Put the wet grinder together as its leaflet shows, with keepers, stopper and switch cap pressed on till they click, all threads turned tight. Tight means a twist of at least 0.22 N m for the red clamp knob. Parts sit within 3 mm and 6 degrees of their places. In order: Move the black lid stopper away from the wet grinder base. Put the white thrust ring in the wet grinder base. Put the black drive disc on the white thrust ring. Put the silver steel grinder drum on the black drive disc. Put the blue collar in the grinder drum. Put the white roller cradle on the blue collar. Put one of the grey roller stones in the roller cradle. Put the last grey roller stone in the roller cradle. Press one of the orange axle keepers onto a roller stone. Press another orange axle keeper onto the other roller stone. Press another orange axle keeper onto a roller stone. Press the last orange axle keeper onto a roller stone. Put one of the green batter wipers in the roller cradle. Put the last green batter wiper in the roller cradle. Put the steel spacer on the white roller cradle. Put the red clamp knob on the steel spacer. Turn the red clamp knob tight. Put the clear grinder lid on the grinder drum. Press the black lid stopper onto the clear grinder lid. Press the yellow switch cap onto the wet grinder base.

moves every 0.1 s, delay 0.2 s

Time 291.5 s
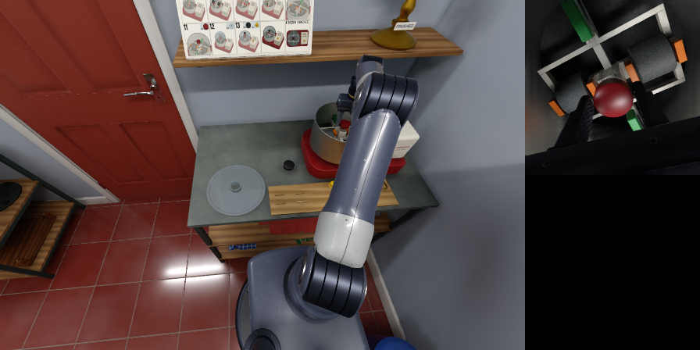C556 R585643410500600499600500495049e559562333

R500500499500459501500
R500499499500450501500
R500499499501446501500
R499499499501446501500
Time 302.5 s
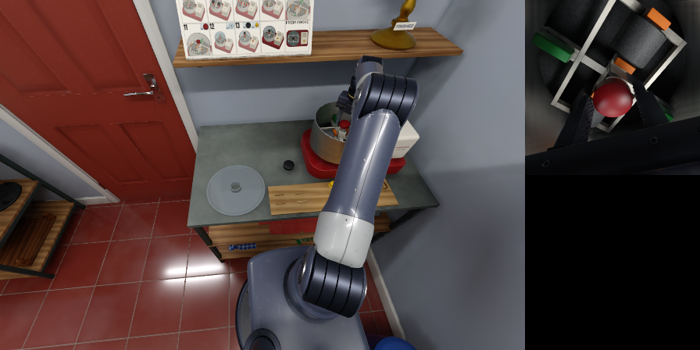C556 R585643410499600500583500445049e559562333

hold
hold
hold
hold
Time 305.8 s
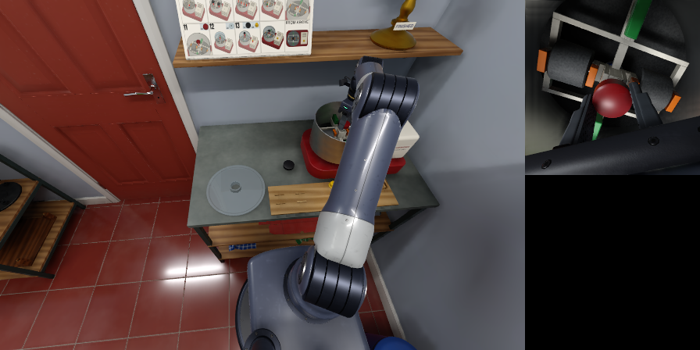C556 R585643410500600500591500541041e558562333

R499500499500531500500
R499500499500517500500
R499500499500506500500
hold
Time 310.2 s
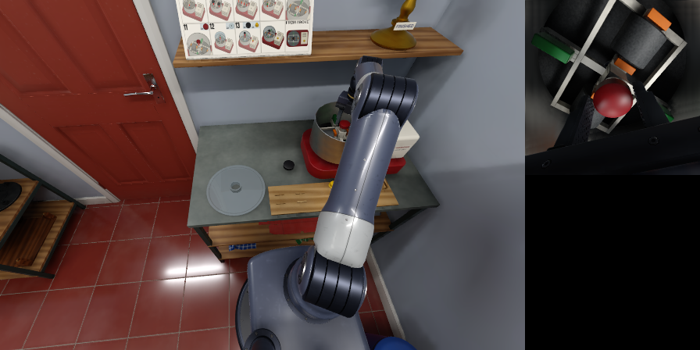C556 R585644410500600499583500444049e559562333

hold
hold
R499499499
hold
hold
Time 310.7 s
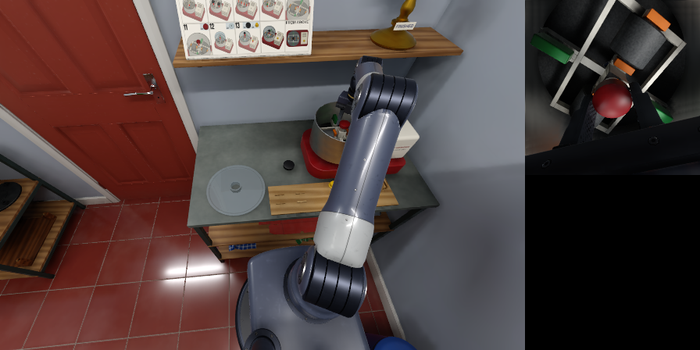C556 R585644410500600499583500444041e559562333

R499499499501512500500
R499499499501525500500
R499499499500538500500
R499499499500549500500
R499499499500554499500
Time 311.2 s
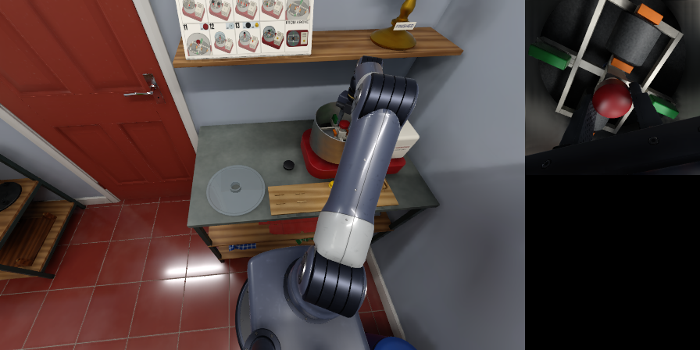C556 R585644410500600499566500425041e559562333

R499499499500554499500
R499499499500554499500
R499499499499554499500
R499499498499554499500
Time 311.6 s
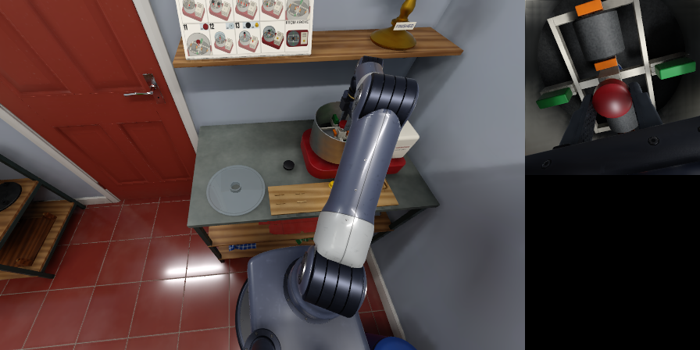C556 R585644410499600500482500402041e559562333

R499499498499554499500
R499499498499554499500
R499499498500555499500
R499499498500555499500
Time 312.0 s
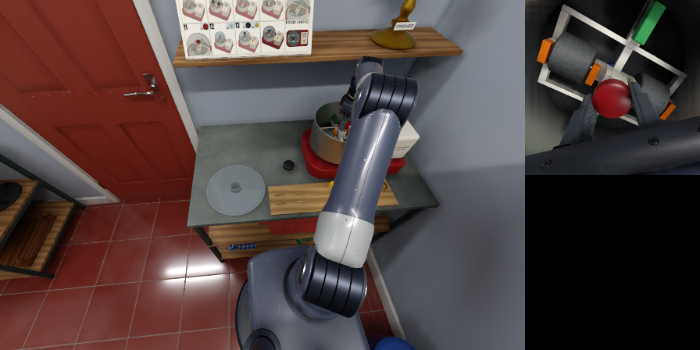C556 R585644410500600500422500438041e559562333

R499499498499554499500
R499499498499553499500
R499499498499554499500
R499499498499555499500
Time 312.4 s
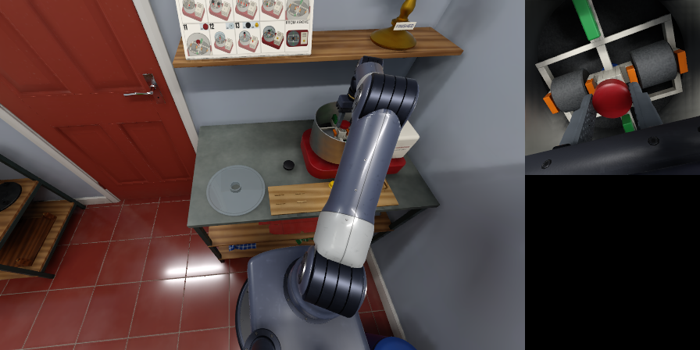C556 R585644410499600500401499515041e559562333

R499499498499554499500
R499499498499553499500
R498499498498554499500
R498499498498554499500
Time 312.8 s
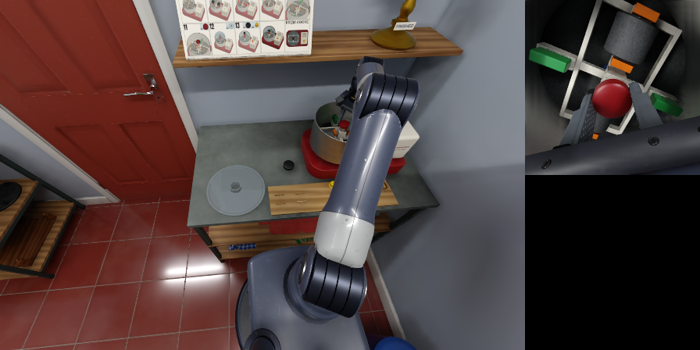C556 R585644410499600501444499583041e559562333

R498499498498554499500
R498499498498554499500
R498499498498554499500
R498499498498555500500
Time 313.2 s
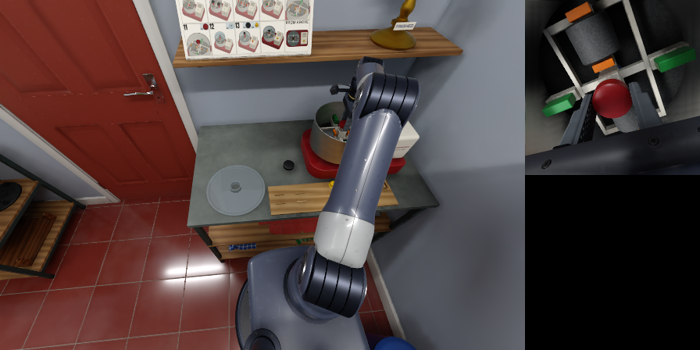C556 R585644410500600501522499598041e559562333

R498499499499554500500
R498499499499555500500
R498499499499552500500
R499499499499543500500
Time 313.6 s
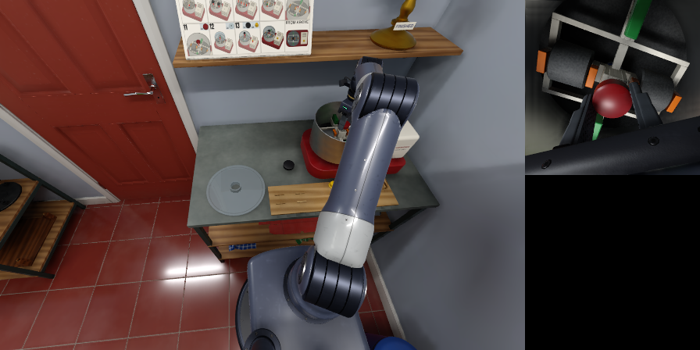C556 R585644410500600500587500550041e558562333

R499499499500531500500
R499499499500516500500
R499499499500506500500
hold
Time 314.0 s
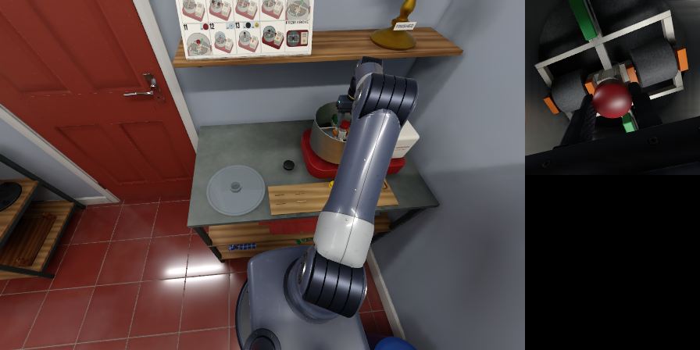C556 R585644410500600500600500495041e559562333

hold
R499499499500499500510
R499499499500499500508
R499499499500500500500
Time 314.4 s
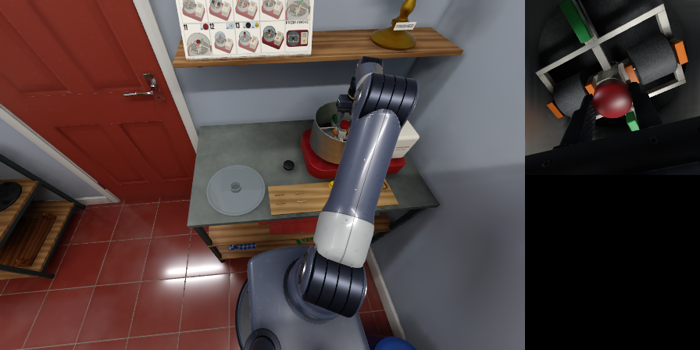C556 R585644410500600500600500493042e559562333

hold
R500499499500498500500
R500499499500489500500
R500500499500477500500
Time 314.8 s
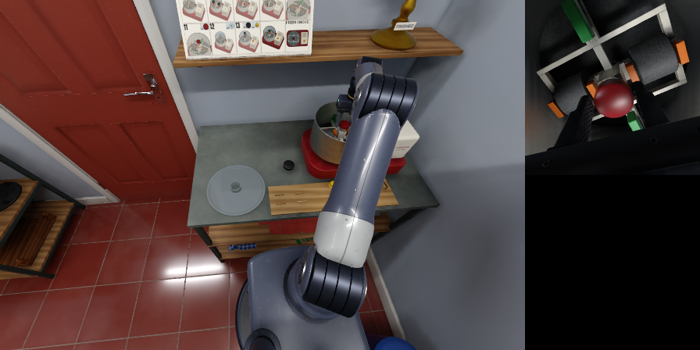C556 R585644410500600500600500493049e559562333

R500499499500464501500
R500499499500453501500
R500499499501448501500
R500499498501447501500
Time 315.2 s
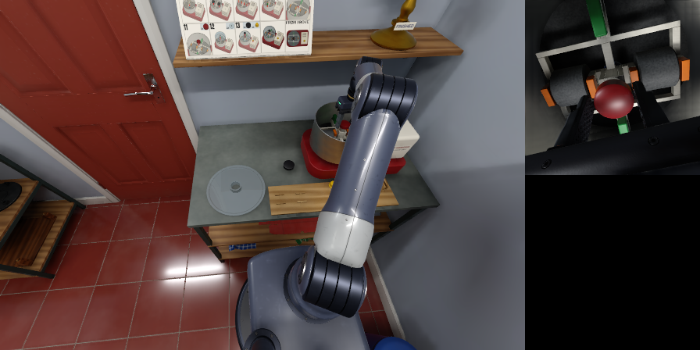C556 R585644410499600499594501535049e559563333

R500499498500448500500
R500499499500448500500
R500499499500448501500
R500499499500448501500
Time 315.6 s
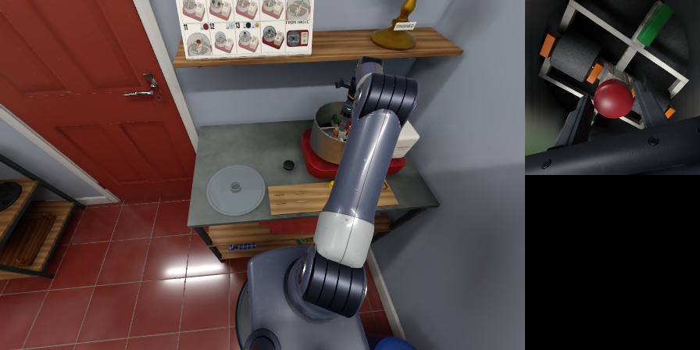C556 R585644410500600499541501591049e558562333

R500499499500448501500
R500499499501448501500
R500500499501448501500
R500499499500448500500
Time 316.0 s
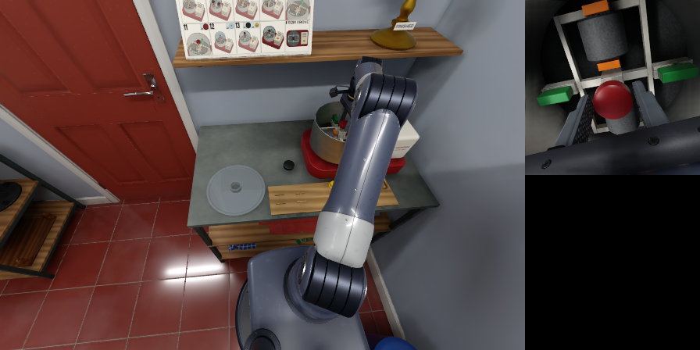C556 R585644410499600500454500589049e559562333

R500499499500448500500
R500499499500448501500
R500499499500447501500
R500499499500448501500
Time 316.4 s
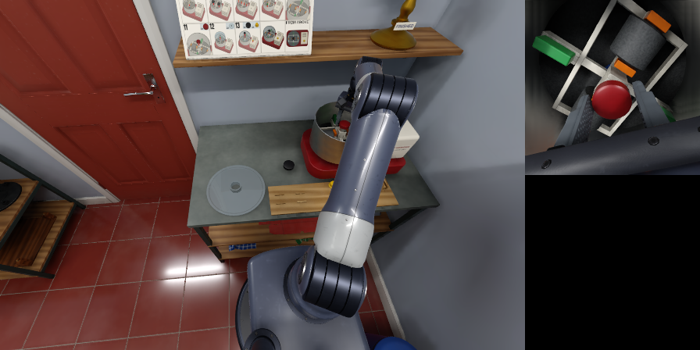C556 R585644410500600500408500539049e559562333

R500499499500449501500
R500499499501449500500
R500499498501447500500
R499499498500449501500
